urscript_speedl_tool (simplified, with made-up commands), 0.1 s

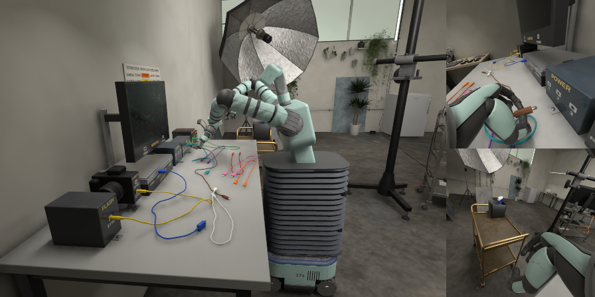R 45 281 1779, -24 87 44, 88 0 48, 16, tips 14 20 91, 14 59 92, 6 37 62. L -156 359 1260, -56 83 -4, -6 1 100, 1, tips 14 -29 90, 17 -46 91, 5 -38 52. Base. Camera 423, -1 27 96, 100 2 0

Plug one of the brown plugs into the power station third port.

right: speedl(in_tool([0.000, 0.000, 0.000, 0.00, 0.00, 0.00]), a=5)
right: rq_move(204)
right: set_thumb([0.000, 0.000, 0.000])
right: set_index([0.000, 0.000, 0.000])
right: set_middle([0.000, 0.000, 0.000])
left: speedl(in_tool([0.069, 0.026, 0.091, -0.12, -0.10, 0.20]), a=5)
left: rq_move(255)
left: set_thumb([0.010, -0.021, -0.010])
left: set_index([0.009, 0.021, -0.012])
left: set_middle([0.000, 0.000, 0.000])
set_base([0.000, 0.000, 0.00])
